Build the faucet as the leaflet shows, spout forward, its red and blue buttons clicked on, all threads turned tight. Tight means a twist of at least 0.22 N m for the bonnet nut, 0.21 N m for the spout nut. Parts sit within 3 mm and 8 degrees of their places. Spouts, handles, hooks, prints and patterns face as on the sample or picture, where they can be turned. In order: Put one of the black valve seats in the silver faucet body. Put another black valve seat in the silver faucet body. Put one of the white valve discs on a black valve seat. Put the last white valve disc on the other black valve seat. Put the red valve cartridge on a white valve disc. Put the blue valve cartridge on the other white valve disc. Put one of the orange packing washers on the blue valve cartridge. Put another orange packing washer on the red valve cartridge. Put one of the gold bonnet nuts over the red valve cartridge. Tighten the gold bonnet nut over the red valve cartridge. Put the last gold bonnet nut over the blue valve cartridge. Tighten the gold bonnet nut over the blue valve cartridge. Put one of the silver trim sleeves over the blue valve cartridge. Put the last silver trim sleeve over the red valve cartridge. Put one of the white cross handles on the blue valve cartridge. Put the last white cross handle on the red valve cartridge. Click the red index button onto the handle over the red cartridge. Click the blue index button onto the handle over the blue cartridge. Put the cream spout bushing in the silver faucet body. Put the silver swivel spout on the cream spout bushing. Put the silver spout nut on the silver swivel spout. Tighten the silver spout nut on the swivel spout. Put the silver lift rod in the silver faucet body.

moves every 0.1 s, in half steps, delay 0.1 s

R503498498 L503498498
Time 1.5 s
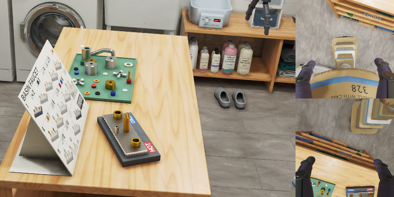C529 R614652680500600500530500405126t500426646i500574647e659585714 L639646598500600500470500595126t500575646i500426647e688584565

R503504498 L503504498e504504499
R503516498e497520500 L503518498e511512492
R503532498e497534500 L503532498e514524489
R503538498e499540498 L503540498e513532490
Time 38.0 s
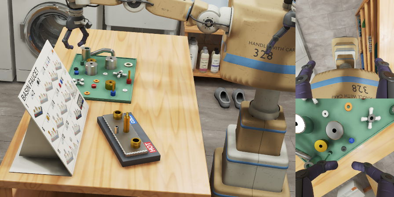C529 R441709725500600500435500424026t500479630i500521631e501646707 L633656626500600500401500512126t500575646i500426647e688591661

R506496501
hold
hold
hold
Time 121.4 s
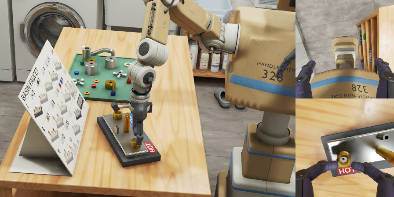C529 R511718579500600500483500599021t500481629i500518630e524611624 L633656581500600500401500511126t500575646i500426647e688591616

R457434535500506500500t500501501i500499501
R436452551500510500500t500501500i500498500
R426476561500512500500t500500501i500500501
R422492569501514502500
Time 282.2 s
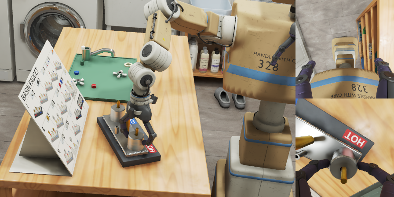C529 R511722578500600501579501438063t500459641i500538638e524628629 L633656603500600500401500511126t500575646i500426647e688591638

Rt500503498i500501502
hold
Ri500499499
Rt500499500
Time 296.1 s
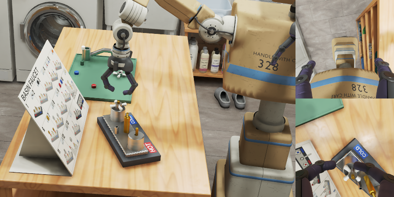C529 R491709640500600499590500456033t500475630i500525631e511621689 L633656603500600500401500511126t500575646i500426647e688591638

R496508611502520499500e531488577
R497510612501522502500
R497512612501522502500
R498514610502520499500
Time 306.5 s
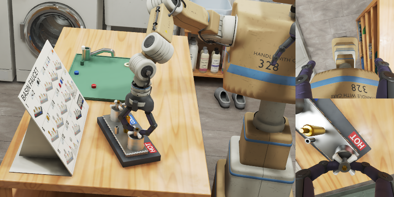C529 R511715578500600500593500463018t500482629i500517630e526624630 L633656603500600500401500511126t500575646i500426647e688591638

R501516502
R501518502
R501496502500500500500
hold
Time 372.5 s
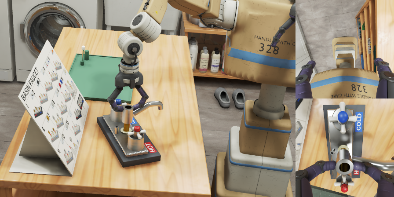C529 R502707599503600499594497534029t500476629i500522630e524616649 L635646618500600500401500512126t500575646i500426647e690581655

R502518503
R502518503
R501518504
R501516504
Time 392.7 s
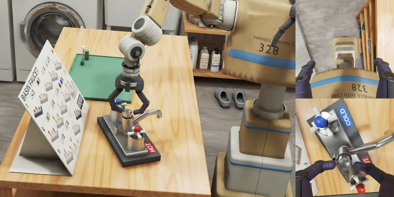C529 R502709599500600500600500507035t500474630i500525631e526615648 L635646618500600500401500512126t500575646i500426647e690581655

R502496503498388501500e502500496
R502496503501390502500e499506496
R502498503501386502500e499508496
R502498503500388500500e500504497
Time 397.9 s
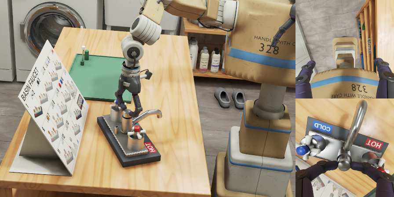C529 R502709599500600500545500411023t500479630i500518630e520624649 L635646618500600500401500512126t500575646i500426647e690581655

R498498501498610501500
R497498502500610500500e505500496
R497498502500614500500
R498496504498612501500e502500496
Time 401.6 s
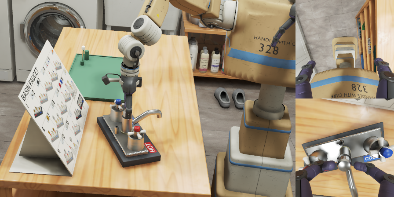C529 R502709599500600500461500592035t500474630i500525631e526614648 L635646618500600500401500512126t500575646i500426647e690581655

R503496500500386500500e502504493
R503496500500388500500e498508497
R501498502500392500500
R502496503500396500500
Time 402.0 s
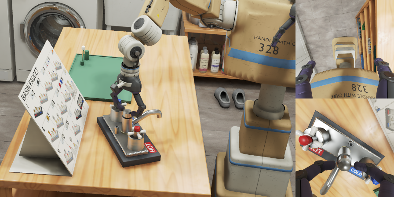C529 R501710599500600500406500533035t500474630i500525631e526614648 L634646618500600500401500512126t500575646i500426647e690581655

R502496503500434500500
hold
hold
R502496503500500500500
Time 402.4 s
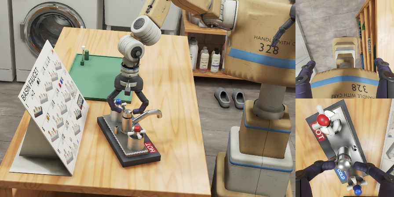C529 R501710599500600500400500505035t500474630i500525631e528613647 L634646618500600500401500512126t500575646i500426647e690581655

hold
Rt500506500i500495500
R504496502500502500500
R503496500500504500500i500495500
R501496502498508501500t500498500i500495500
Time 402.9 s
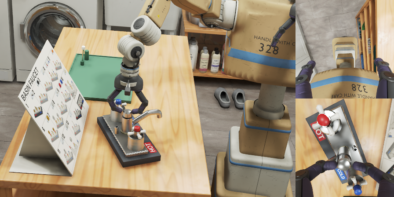C529 R502709599500600500400500505027t500478630i500521630e528613647 L635646618500600500401500512126t500575646i500426647e690581655

R501498502498510501500i500495500
R502498503500516500500i500495500
R502498503500530500500t500502500i500498499
R504496502500562500500t500504498i500495497
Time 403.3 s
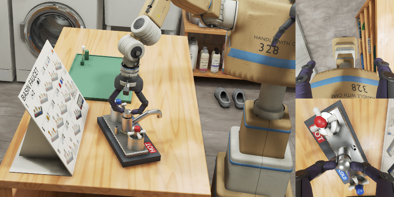C529 R501709599500600500401500516026t500476630i500518631e527613647 L634646618500600500401500512126t500575646i500426647e690581655

R505496504500594500500
R504498505500608500500t500505498i500493497e482524503
R504498505500608500500t500504499
R504498502500612500500t500504500
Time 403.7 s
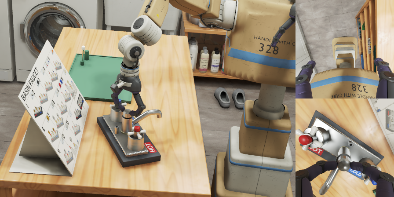C529 R501709599500600500433500574024t500478629i500518630e524616649 L635646618500600500401500512126t500575646i500426647e690581655

R504498502500610500500
R504498502500608500500
R504498502500612500500t500504499i500491496
R504500502500608500500
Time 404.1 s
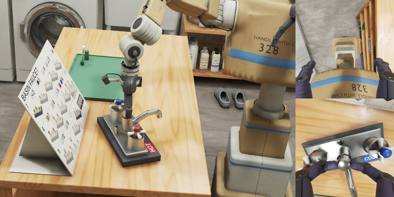C529 R502709599500600500519500598024t500478630i500519631e522619649 L635646618500600500401500512126t500575646i500426647e690581655

R503500500500608500500
R503500500500608500500e492526493
R503500500500610500500
R503500500500610500500i500489495e500512493
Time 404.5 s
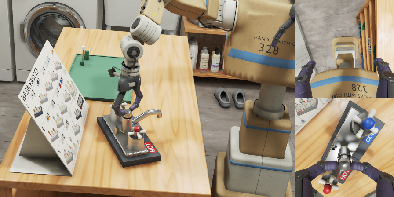C529 R502709599500600500585500553024t500478629i500519631e519623650 L635646618500600500401500512126t500575646i500426647e690581655

R502500499500610500500
R502500499500610500500t500505498i500488494e506502491
R502500499500608500500
R500500500500610500500t500506498i500486493e504502495
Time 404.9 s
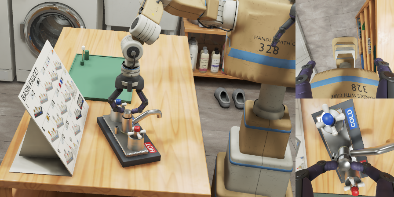C529 R502709599500600500597500475024t500478629i500519631e520624649 L635646618500600500401500512126t500575646i500426647e690581655

R499500498498612501500
R499498498498610501500t500507497i500485492e502502496
R497498500500610500500
R498500501500610500500t500508497i500484492e505500494
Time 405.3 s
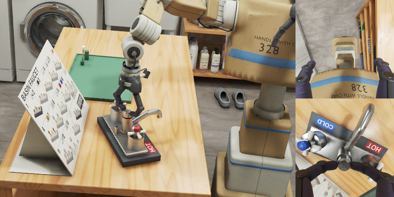C529 R502709599500600500556500417024t500478629i500519631e520624649 L635646618500600500401500512126t500575646i500426647e690581655

R498500501500610500500
R498500501498610501500e502502496
R497500502498612501500
R498500504500610500500e502500499
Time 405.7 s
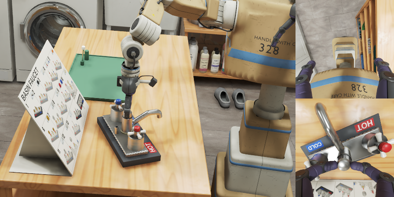C529 R502709598500600500468500405024t500478629i500518631e520624649 L635646618500600500401500512126t500575646i500426647e690581655

R498500504500602500500
R500500503498566501500
hold
hold
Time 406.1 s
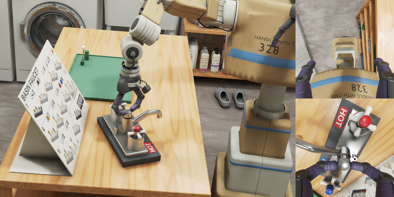C529 R502709598500600500426500432024t500478629i500518631e519624649 L635646618500600500401500512126t500575646i500426647e690581655

hold
R504496502500500500500
hold
hold
hold
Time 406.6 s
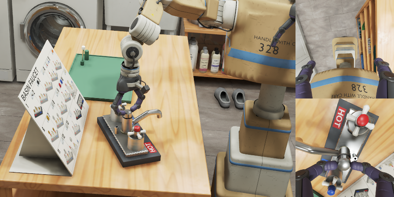C529 R502709598500600500426500433024t500478630i500518631e520624649 L634646618500600500401500512126t500575646i500426647e690581655

R502498503498496501500t500507497i500486492
R501500504500494500500t500503499i500494497
R501500504500492500500t500499500i500501500
R501500504500490500500t500497500i500503500
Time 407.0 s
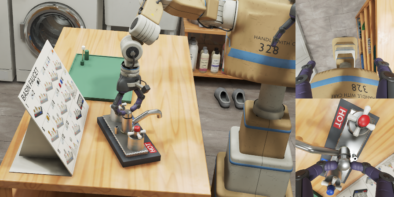C529 R502709599500600500429500429024t500478629i500519631e520624649 L635646618500600500401500512126t500575646i500426647e690581655

R501500504500484500500t500495500i500505500
R501498502500470500500t500495500i500505500
R504496502498438501500t500498500i500505500
R504496502498408501500i500503500
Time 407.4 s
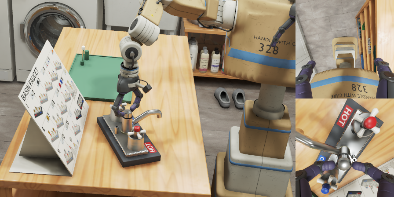C529 R502710599500600500457500410035t500473629i500524631e520623649 L634646618500600500401500512126t500575646i500426647e690581655

R504496502501394502500t500501501
R504496502501390502500
R504496502500388500500
R502496503500390500500t500501500
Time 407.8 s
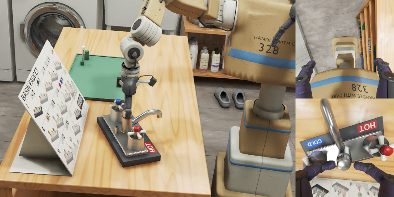C529 R502710599500600500537500407035t500474630i500525631e522619649 L635646618500600500401500512126t500575646i500426647e690581655

R502496503500392500500
R502496503500390500500
R505496504500392500500
R504496505498390501500
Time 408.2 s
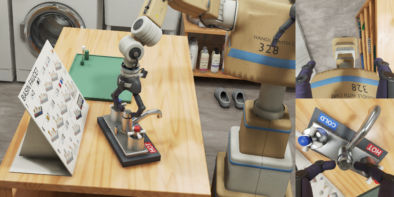C529 R502710599500600500593500464034t500475630i500525631e525616648 L635646618500600500401500512126t500575646i500426647e690581655

R502496503500392500500
R502496503500392500500e504502495
R502496503500392500500e498506497
R502496503500390500500e498506497
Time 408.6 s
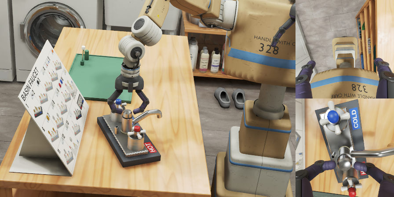C529 R502710599500600500590500543034t500475630i500525631e526614648 L634646618500600500401500512126t500575646i500426647e690581655

R502496503498388501500e499504498
R502498503498388501500e500504497
R501496502501390502500e504504495
R501496502501388502500e501506494
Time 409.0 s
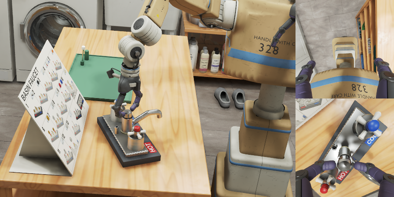C529 R502710599500600500539500592034t500475630i500525631e526614648 L635646618500600500401500512126t500575646i500426647e690581655

R501496502500390500500
R502496503500390500500e500504497
R502496503500388500500
R501496502500388500500e499508496
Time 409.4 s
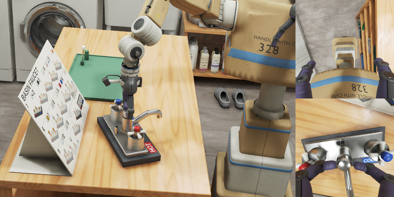C529 R502710599500600500459500591034t500475630i500525631e526614648 L635646618500600500401500512126t500575646i500426647e690581655

R501496502500390500500
R501498502500392500500e499506498
R503496500498390501500
R502496503500398500500
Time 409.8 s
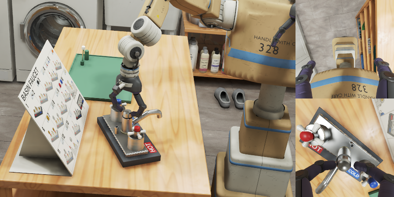C529 R501710599500600500405500532034t500475630i500525631e526614648 L635646618500600500401500512126t500575646i500426647e690581655

R502496503500436500500
R502496503500478500500
hold
hold
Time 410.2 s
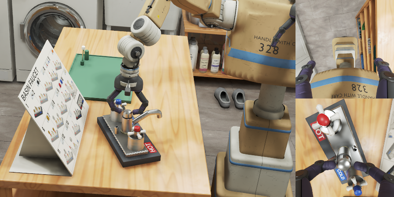C529 R501710599500600500400500504034t500475630i500525631e528613647 L635646618500600500401500512126t500575646i500426647e690581655

Rt500505500i500495500
R504496502500504500500
R504496502500508500500t500499500i500495500
R501498502498510501500i500495500
R501498502498518501500i500495500e492512499
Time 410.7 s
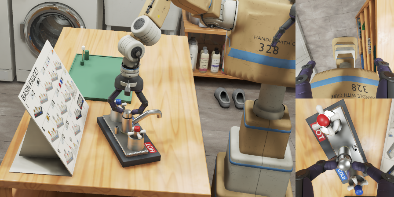C529 R502710599500600500400500508028t500476630i500521631e527613647 L635646618500600500401500512126t500575646i500426647e690581655

R502496503500530500500t500500499i500499499
R502496503500562500500t500505498i500495497
R504496502500592500500t500508497i500490494
R504496502500606500500t500509496i500487493
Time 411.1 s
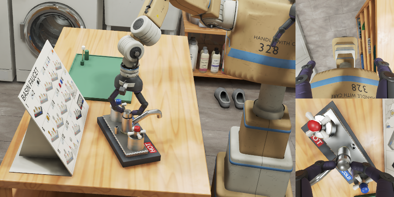C529 R501710599500600500409500542024t500477629i500518630e525615648 L634646618500600500401500512126t500575646i500426647e690581655

R504498505500610500500t500505498i500491496
R505498504500608500500t500507498i500489496
R504498502500610500500i500488495
R504498502500608500500t500508497i500486494
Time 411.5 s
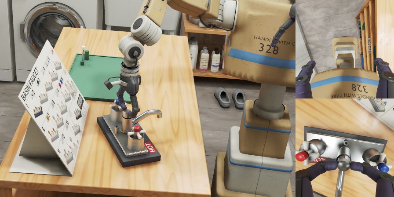C529 R502709599500600500478500598022t500479629i500518630e523618649 L635646618500600500401500512126t500575646i500426647e690581655

R504500502500610500500e488528497
R504500502500612500500
R504500499500610500500
R504500499500612500500
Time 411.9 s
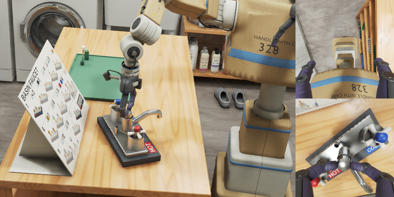C529 R502709599500600500548500588022t500479629i500518630e520622650 L635646618500600500401500512126t500575646i500426647e690581655

R502500499500608500500
R502500499500610500500e501508494
R502500499498610501500
R502500499498612501500e502502496
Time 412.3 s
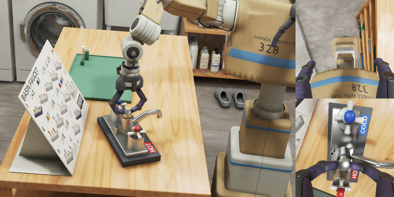C529 R502709599500600500597500525022t500479629i500518630e519624650 L635646618500600500401500512126t500575646i500426647e690581655

R499500498500608500500
R499500498500610500500e506504491
R499500498500610500500e505500494
R497500500498610501500
